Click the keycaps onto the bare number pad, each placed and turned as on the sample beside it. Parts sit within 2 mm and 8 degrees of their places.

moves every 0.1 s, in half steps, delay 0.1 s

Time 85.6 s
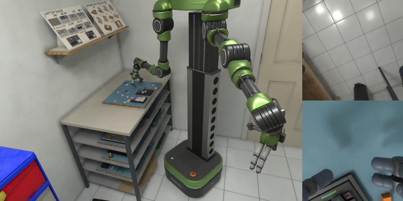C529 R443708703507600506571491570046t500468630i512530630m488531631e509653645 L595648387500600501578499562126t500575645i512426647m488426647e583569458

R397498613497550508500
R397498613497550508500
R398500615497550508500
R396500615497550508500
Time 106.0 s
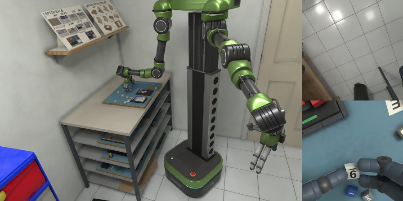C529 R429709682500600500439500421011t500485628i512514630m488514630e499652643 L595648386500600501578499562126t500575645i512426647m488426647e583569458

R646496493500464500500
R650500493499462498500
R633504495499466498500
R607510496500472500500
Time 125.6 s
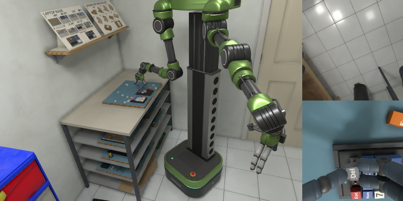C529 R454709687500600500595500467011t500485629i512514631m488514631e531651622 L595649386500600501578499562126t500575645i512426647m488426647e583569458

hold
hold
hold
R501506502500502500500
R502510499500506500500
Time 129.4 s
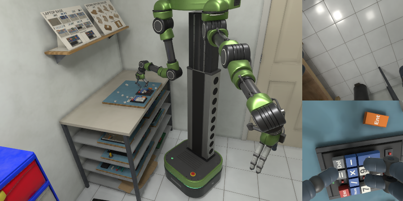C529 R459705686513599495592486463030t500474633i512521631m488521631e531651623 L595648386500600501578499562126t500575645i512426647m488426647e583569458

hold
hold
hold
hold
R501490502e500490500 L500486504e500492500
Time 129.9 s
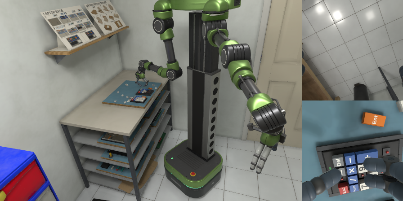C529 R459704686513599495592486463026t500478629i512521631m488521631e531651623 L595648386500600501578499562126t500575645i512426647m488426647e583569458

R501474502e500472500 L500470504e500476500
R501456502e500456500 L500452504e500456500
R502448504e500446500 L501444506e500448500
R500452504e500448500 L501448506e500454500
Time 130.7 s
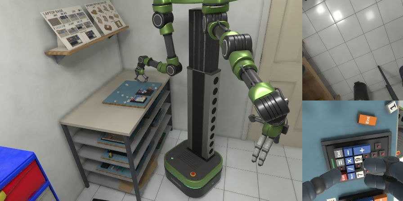C529 R459695686513599495592486463026t500478629i512521631m488521631e531641623 L595639387500600501578499562126t500575645i512426647m488426647e583560458

R501500502
hold
hold
hold
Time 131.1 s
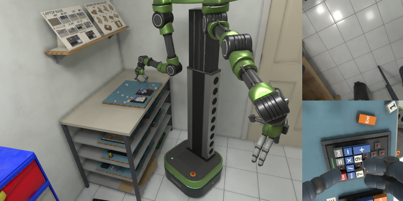C529 R459694685513599495592486463026t500478629i512521631m488521631e531641623 L595639386500600501578499562126t500575645i512426647m488426647e583559458

B501505493
L500498504 B503514477
B505526459
B507532449
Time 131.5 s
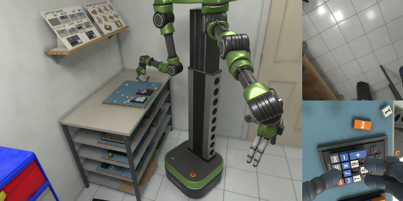C529 R464695688513599494590486459026t500478629i512521631m488521631e532641622 L587638383500600500581500559126t500575645i512426647m488426647e580559456

B507532450
B506525461
B503513480
hold
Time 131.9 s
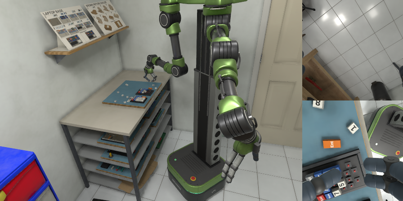C529 R481694686512599493584487447026t500478629i512521631m488521631e540641615 L563640368500600502588499548126t500575645i512426647m488426647e565560444

hold
hold
hold
hold
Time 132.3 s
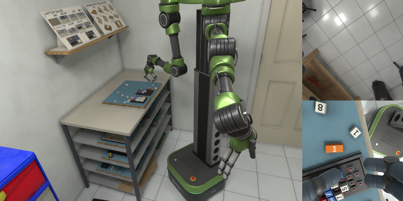C529 R480695690512599492584486447026t500478629i512521631m488521631e540641615 L562637372500600500588499548126t500575645i512426647m488426647e563558443

hold
hold
hold
hold
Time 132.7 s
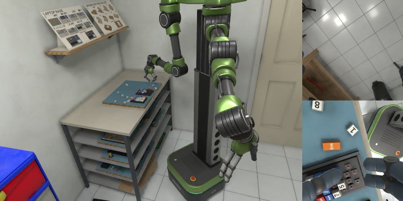C529 R481694687512599493584486447026t500478629i512521631m488521631e540641615 L563639369500600501588499548126t500575645i512426647m488426647e563560443

hold
hold
hold
hold
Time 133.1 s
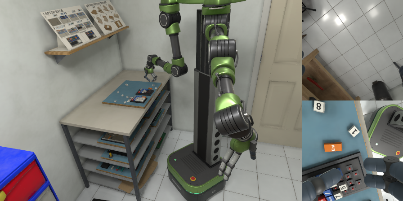C529 R480695689512599492584486447026t500478629i512521631m488521631e540641615 L563638371500600501588499548126t500575645i512426647m488426647e563559443

R510518506502480504500
R520538514504458509500
R534564524504430513500
R544578530505414520500
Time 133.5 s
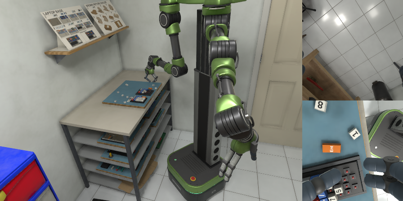C529 R483699689510599496592489463026t500478629i512521631m488521631e539641613 L563639370500600501588499548126t500575645i512426647m488426647e563560443

R541578529505414520500
R535566525504426518500
R520542519503452514500
R512522510502474508500
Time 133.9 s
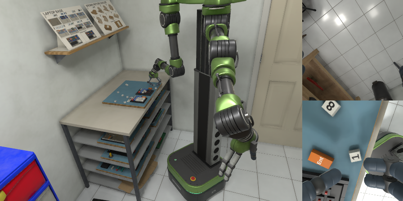C529 R488709693502600500600498501027t500478629i512521631m488521631e535641613 L563639370500600501588499548126t500575645i512426647m488426647e563560443

hold
R502502504500496500500
hold
hold
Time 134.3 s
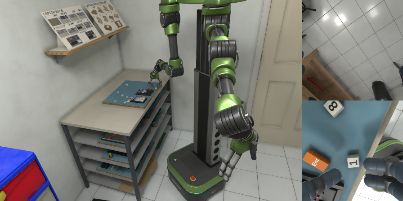C529 R489711693499600500600501508027t500478629i512521631m488521631e533642614 L563639370500600501588499548126t500575645i512426647m488426647e563560443

R503514505
R503526505499500498500
R504532505
R502530504t500504500i500496500m500496500
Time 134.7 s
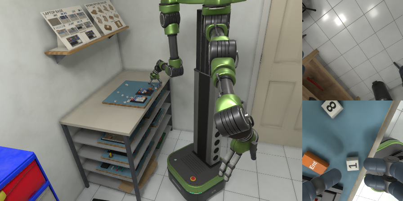C529 R489713694500600500600500508027t500478629i512521631m488521631e533642615 L563639370500600501588499548126t500575645i512426647m488426647e563560443

R502524504t500505500i500495500m500495500
R502516504t500505500i500495500m500495500
Rt500505500i500495500m500495500
R501504502t500505500i500495500m500495500
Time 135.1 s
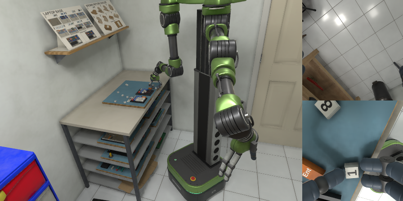C529 R490717694501600500600500508017t500483629i512517631m488517631e533642616 L563639370500600501588499548126t500575645i512426647m488426647e563560443

R501500502t500501499i500499499m500499499
R501496502t500503498i500498499m500498499
R501492502
R499484503
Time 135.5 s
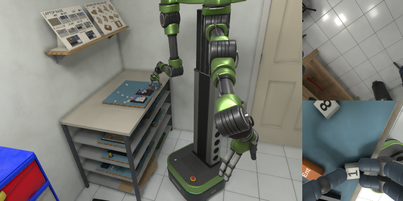C529 R490717694500600500600500508013t500485629i512515630m488514630e533642616 L563639370500600501588499548126t500575645i512426647m488426647e563560443

R497468499500502500500i500498499m500498499
R492454493500504500500
R480454477500512500500
R465462457498520501500
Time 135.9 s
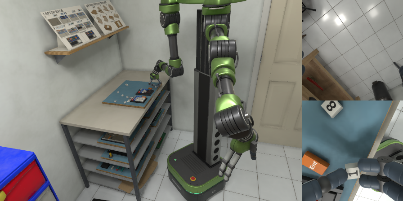C529 R489712693500600500600499507012t500485629i512515630m488514630e533642615 L563639370500600501588499548126t500575645i512426647m488426647e563560443

R448476434498532501500
R432488415498540501500
R422496405501546502500
R421500403501548502500
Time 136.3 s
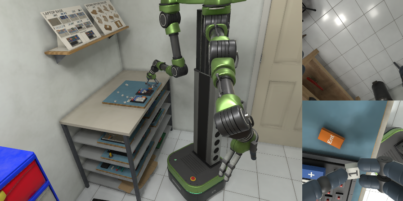C529 R480708683501600500599499490012t500485629i512515630m488514630e540640609 L563639370500600501588499548126t500575645i512426647m488426647e563560443

R428506413501542502500
R441510429499534503500
R460508455499522503500
R480506477
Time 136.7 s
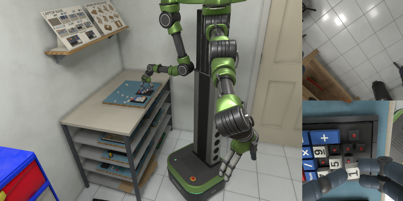C529 R469709669501600500595499468012t500485629i512515630m488514630e552638612 L563639370500600501588499548126t500575645i512426647m488426647e563560443

R492502493499506503500
hold
hold
hold
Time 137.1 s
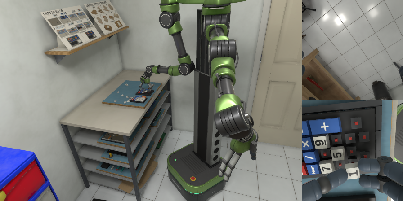C529 R468709667500600500594500465012t500485629i512515630m488514630e554638614 L563639370500600501588499548126t500575645i512426647m488426647e563560443

R501506502
R503512501
R501518502
R501522502
R501518502
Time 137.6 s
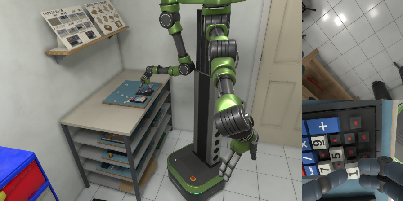C529 R468710667500600500594500465012t500485629i512515630m488514630e554638614 L563639370500600501588499548126t500575645i512426647m488426647e563560443

Rt500501500
Ri500499500m500499500
Rt500499500i500501500m500501500
Rt500498500i500502500m500502500
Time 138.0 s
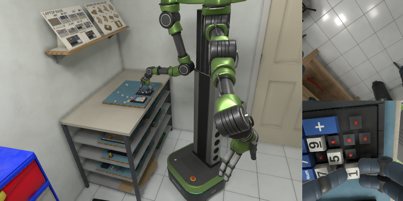C529 R468712667500600500594500465012t500485629i512515630m488514630e554638614 L563639370500600501588499548126t500575645i512426647m488426647e563560443

Rt500496500i500504500m500504500
Rt500495500i500505500m500505500
Rt500495500
Ri500503500m500503500
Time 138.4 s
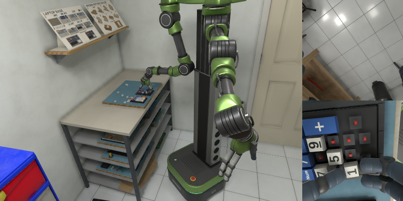C529 R468713667500600500594500465021t500481629i512519631m488519631e554638614 L563639370500600501588499548126t500575645i512426647m488426647e563560443

hold
hold
hold
R504488503497500495500
R508478503494500487500
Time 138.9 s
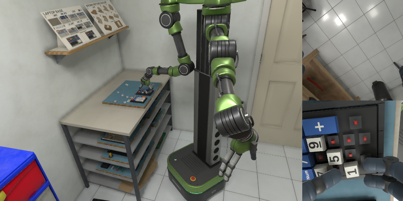C529 R468713667500600500594500465025t500478629i512521631m488521631e554638614 L563639370500600501588499548126t500575645i512426647m488426647e563560443

R517476498493500481500
R526484494491500478500
R524496495493500481500
R517506498
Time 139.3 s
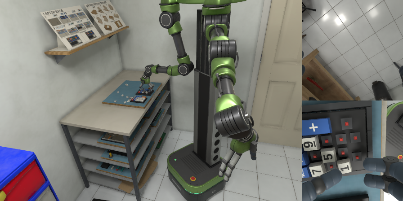C529 R471709666510599496593490465025t500478629i512521631m488521631e552639615 L563639370500600501588499548126t500575645i512426647m488426647e563560443

R509516500
R503524501
R501530502
R503536501t500498502
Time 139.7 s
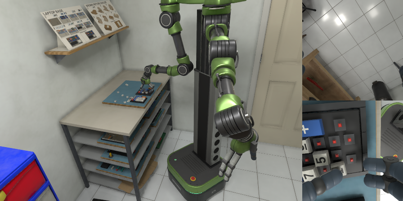C529 R472711666513599495593487465024t500480627i512521631m488521631e552639615 L563639370500600501588499548126t500575645i512426647m488426647e563560443

hold
R508526498t500494505
R510506497t500492507
R510488497t500491508 L499494507
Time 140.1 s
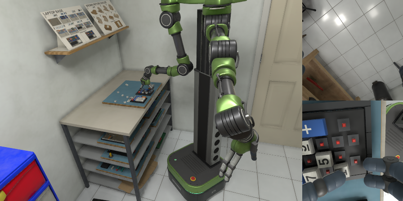C529 R471712666511599496593488465020t500483624i512521631m488521631e551639616 L563639370500600501588499548126t500575645i512426647m488426647e563560443

R503478496498496496500t500490509
R491476495499490498500t500491507
R463482489500476500500t500493505
R436488482499460503500t500499501
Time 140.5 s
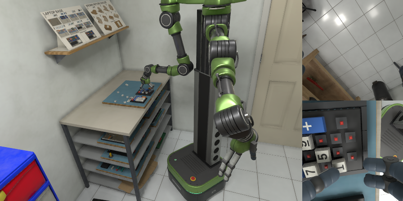C529 R471709665513599496594487468030t500474633i512521631m488521631e552639616 L563639370500600501588499548126t500575645i512426647m488426647e563560443

R402496472500438504500t500504497
R374498466499420507500t500505496
R356500461497408508500
R348498458497404508500
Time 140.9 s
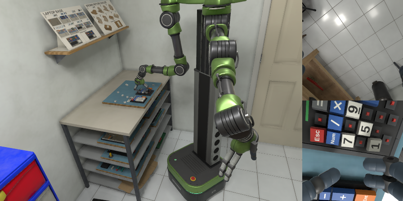C529 R456708661512599500599488500027t500477631i512521631m488521631e545641622 L563639370500600501588499548126t500575645i512426647m488426647e563560443

R346498458495402509500
R347498457495402509500
R347498457494402510500
R347498457493402508500
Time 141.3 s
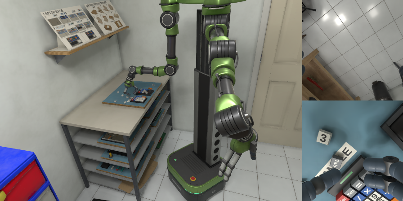C529 R431709654507600504586492551026t500477630i512521631m488521631e526644632 L563639370500600501588499548126t500575645i512426647m488426647e563560443

R346498458491404509500
R348498458490406507500
R367508465492416506500
R393516472493432504500
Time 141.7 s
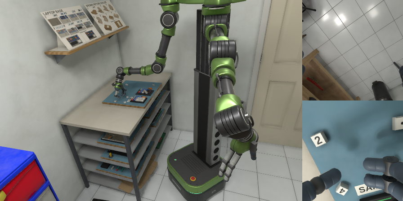C529 R407709647502600502549497587026t500477630i512521631m488521631e500639639 L563639370500600501588499548126t500575645i512426647m488426647e564560443

R434518483495456503500
R469510491496476502500
hold
hold
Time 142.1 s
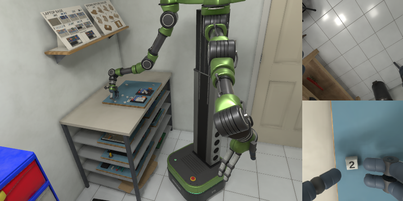C529 R396711644500600500525500597026t500477630i512521631m488521631e481630643 L562639370500600501588499548126t500575645i512426647m488426647e564560443

hold
R501500502
R499502503
R501512502
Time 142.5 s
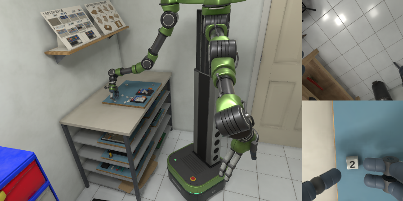C529 R396711644500600500525500597026t500477630i512521631m488521631e480630643 L563639370500600501588499548126t500575645i512426647m488426647e564560443

R504522503
R505528502
R505526502t500505500i500496500m500496500
R504520503i500495500m500495500
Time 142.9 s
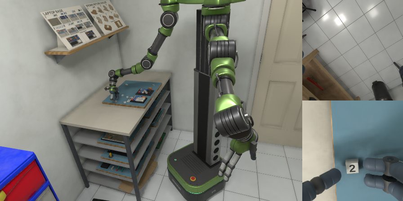C529 R396715644500600500525500597025t500478630i512520631m488520631e479629643 L563639370500600501588499548126t500575645i512426647m488426647e564560443

R501514502t500505500i500495500m500495500
Rt500505500i500495500m500495500
Rt500505500i500495500m500495500
R501498502t500503498i500498499m500498499
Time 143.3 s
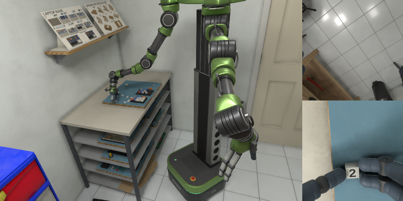C529 R396717644500600500525500597014t500484630i512515631m488515631e479629643 L563639370500600501588499548126t500575645i512426647m488426647e564560443

R503496501t500503498i500498499m500498499
R503490501
R504484503t500503499i500497499m500497499
R506468504
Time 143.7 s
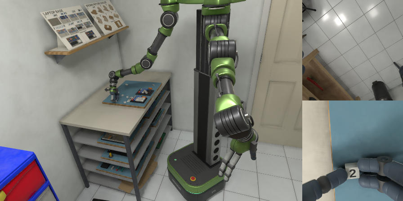C529 R396716644500600500525500597012t500485629i512514631m488514631e479629643 L563639370500600501588499548126t500575645i512426647m488426647e564560443

R515454508
R537452517500502500500
R564460526
R597476539500504500500
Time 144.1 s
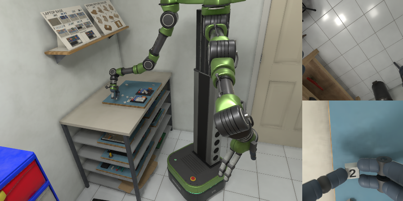C529 R400709646500600500526500597011t500485629i512514631m488514631e487633642 L563639370500600501588499548126t500575645i512426647m488426647e564560443

R624488548500506500500
R641496556
R646498558499506498500
R649500559499506498500
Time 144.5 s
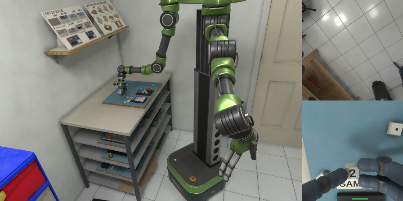C529 R421708654499600500528500596011t500485629i512514631m488514631e506641640 L563639370500600501588499548126t500575645i512426647m488426647e564560443

R646500558499506498500
R648500557501506497500
R646500558502506499500
R649500559502506499500
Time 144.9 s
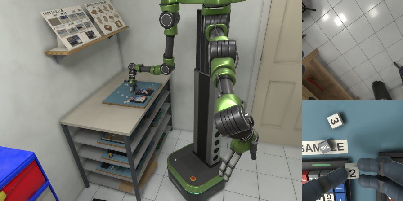C529 R441707661500600499531501595011t500485629i512514631m488514631e519643636 L563639370500600501588499548126t500575645i512426647m488426647e564560443

R644502558500506500500
R627506551499506498500
R603512541
R567512527501504497500
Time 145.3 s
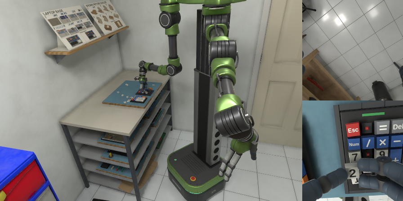C529 R463708669499600499534501594011t500485629i512514631m488514631e531643629 L563639370500600501588499548126t500575645i512426647m488426647e563560443

hold
hold
hold
hold
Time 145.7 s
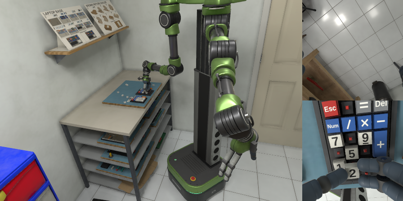C529 R469709672500600500536500593011t500485629i512514631m488514631e533643625 L563639370500600501588499548126t500575645i512426647m488426647e563560443

hold
R502506504500498500500
R502510504
R502514504
R502514504500498500500
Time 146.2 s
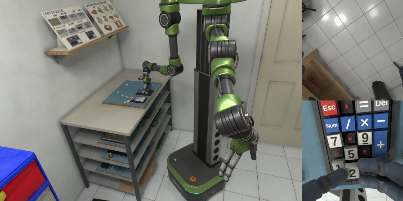C529 R469710672500600500535500594011t500485629i512514631m488514631e533643626 L563639370500600501588499548126t500575645i512426647m488426647e563560443

R501512502
Rt500502500
Rt500501500i500499500m500499500
Rt500499500i500501500m500501500
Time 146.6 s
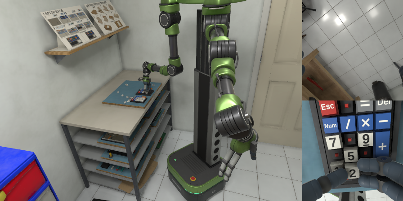C529 R470711672500600500534500594011t500486629i512514631m488514631e533643626 L563639370500600501588499548126t500575645i512426647m488426647e563560443

Rt500497500i500502500m500502500
Rt500496500i500504499m500504499
Rt500494501i500504500m500505500
Rt500493501i500505500m500505500
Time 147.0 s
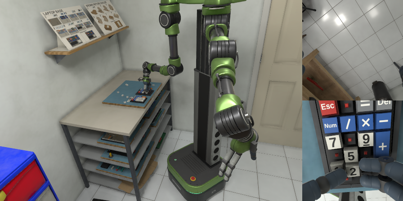C529 R470711672500600500534500594016t500484629i512517631m488517631e533643626 L563639370500600501588499548126t500575645i512426647m488426647e563560443

Rt500492501
Rt500493501
hold
hold
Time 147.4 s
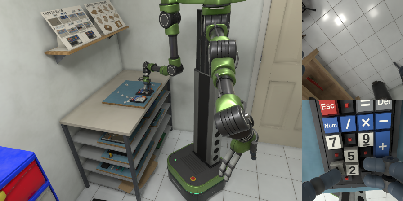C529 R470711672500600500534500594027t500477629i512521631m488521631e533643626 L563639370500600501588499548126t500575645i512426647m488426647e563560443

R501494506505500497500
R503486510512500497500
R506484522519500493500
R510488531522500491500t500502501
R509498527519500493500t500503500
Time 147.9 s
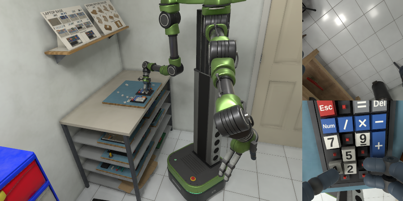C529 R470710673502600505534495594029t500475630i512521631m488521631e534643625 L563639370500600501588499548126t500575645i512426647m488426647e563560443

R505506520
R503518510
R502526504
R501530502
